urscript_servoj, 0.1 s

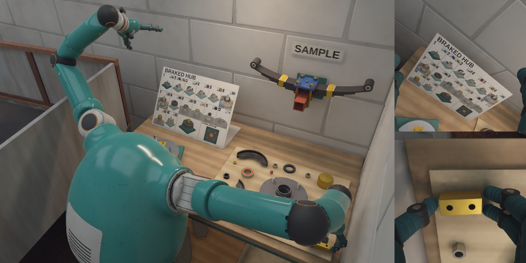R joints 63 117 -75 110 -75 58 83, 325 -539 30, 0 -1 -100, -26 97 -1, 51, tips 0 -34 146, 12 34 147, -12 34 147. L joints 143 99 -64 116 -90 106 2, 410 352 508, 76 21 -61, 54 -72 43, 126, tips 0 75 145, 12 -74 147, -12 -74 147. Torso joints 450. Base. Camera -410 -679 1010, 58 54 -61, 66 -75 -4
servoj([1.0917, 2.0376, -1.3055, 1.9168, -1.3077, 1.0202, 1.4431]) # right
rq_move(153) # right
set_thumb([0.000, -0.034, 0.146]) # right
set_index([0.012, 0.034, 0.147]) # right
set_middle([-0.012, 0.034, 0.147]) # right
servoj([2.4933, 1.7235, -1.1245, 2.0251, -1.5740, 1.8449, 0.0309]) # left
rq_move(0) # left
set_thumb([0.000, 0.075, 0.145]) # left
set_index([0.012, -0.074, 0.147]) # left
set_middle([-0.012, -0.074, 0.147]) # left
set_torso([0.450])
set_base([0.000, 0.000, 0.0000])

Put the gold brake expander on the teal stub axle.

servoj([1.0926, 2.0376, -1.3053, 1.9163, -1.3056, 1.0206, 1.4419]) # right
rq_move(174) # right
set_thumb([0.000, -0.028, 0.146]) # right
set_index([0.012, 0.028, 0.147]) # right
set_middle([-0.012, 0.027, 0.147]) # right
